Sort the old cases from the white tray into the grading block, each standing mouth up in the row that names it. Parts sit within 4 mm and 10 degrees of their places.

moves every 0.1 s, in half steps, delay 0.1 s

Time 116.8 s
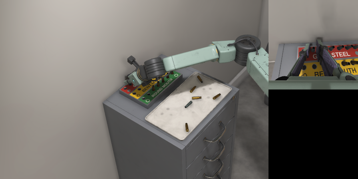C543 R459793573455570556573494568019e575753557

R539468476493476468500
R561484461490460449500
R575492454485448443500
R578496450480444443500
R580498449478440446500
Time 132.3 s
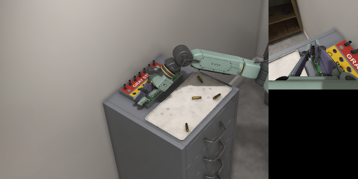C543 R470792541429566474466500594010e599784553

R509492504504500489500
R505488502
R500476500
R497466504500498500495
R500476522502490499495
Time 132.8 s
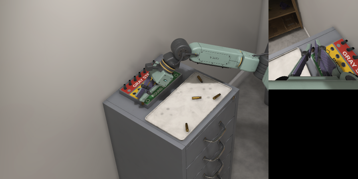C543 R472788542433571476466500594010e598777556

R503490547504478498495
R506500571504468500500
R507502586505460502500
R511502593504458504500
R511502589503460505500
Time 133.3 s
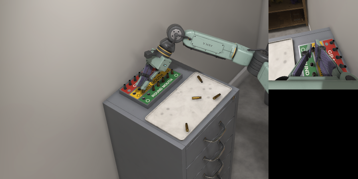C543 R473786559442571461442497582009e592772557

R508506570503468505500
R504512549503478505500
R504512525502490504500
R503508510
R501504502502500499500
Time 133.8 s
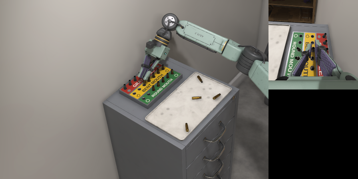C543 R475788573448569450426494567009e581768556

hold
hold
R499500498
R496500496499500498500
R495500494501500497500
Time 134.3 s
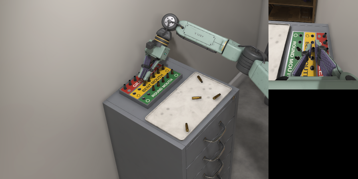C543 R475788572449570450426494567009e580768556

R494502492503500496500
R497506495
R499510498
R500512500
R500510500
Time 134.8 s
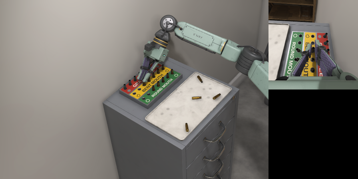C543 R474790571450571451426494567009e580768556

R500512500
R500512500
R500510500
R500506500500500500510
R500504500
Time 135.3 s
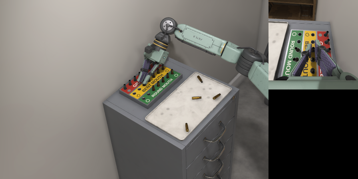C543 R474793571450571451426494567010e580769556

hold
hold
hold
hold
R500480500
R504460500502498499500
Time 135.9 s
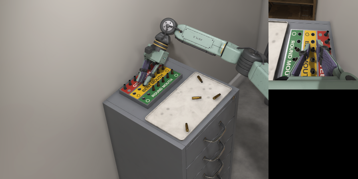C543 R474793571450571451426495567019e580769556

R529458499517488494500
R556472501535478489500
R586484502551466481500
R602492503559456475500
R610496501561448470500
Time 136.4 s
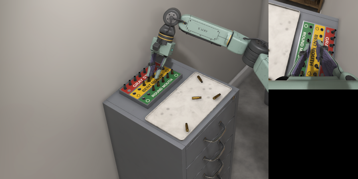C543 R491785571470590470411485544019e589757559

R612496500556446465500e557422503
R614496501547444468500e565402497
R616500505533444472500e578418490
R617506506519444484500e595444484
R610512506505446493500e598476482
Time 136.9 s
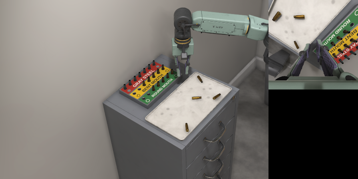C543 R517784572498600499400498497019e604741558

R591518504499458498500
R560520504497472499500
R530514503499484498500
hold
hold
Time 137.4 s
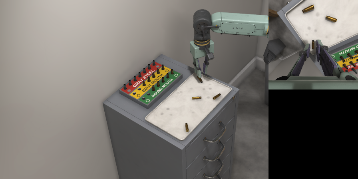C543 R535788573500600500405500469019e622740555

hold
R500520500
R500540500
R500550500
R500546500
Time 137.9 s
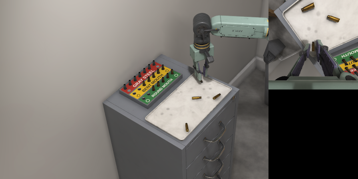C543 R535793573501600500405500469019e622741555

R500536500
R500526500
R500514500
R500506500500500500489
hold
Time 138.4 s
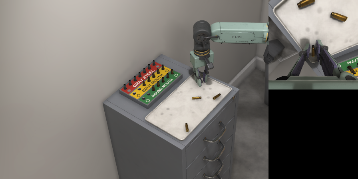C543 R535800573500600500405500469019e623746555

hold
hold
hold
hold
R500498500
R495482498500504500500
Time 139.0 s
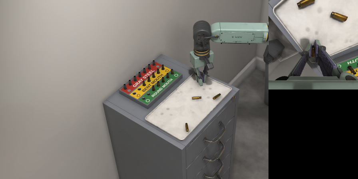C543 R535801573500600500405500469009e623746555

R483460493500510500500
R456442479500528500500
R429434466500544500500
R414452458500554500500
R410476458500556500500
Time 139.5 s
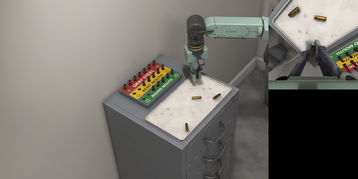C543 R526790569500600500401500487009e615739556

R410492458500556500500
R409498456498558505500
R412500459490558521500
R418502461480558537500
R418502460470558548500
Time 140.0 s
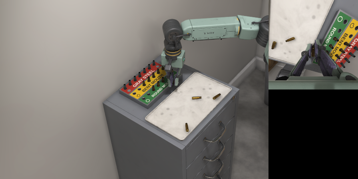C543 R502786557495600498408496539009e595735558

R418504461464556554500
R420504461458552554500
R420504461452550555500
R420504461445546552500
R424506464447540546500
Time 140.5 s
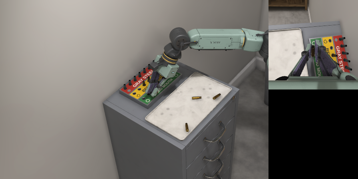C543 R478788546442579478449486585009e602760559

R445510474459528534500
R468516485475516521500
R488520495490506512500
R497522499
R504518503500500500500
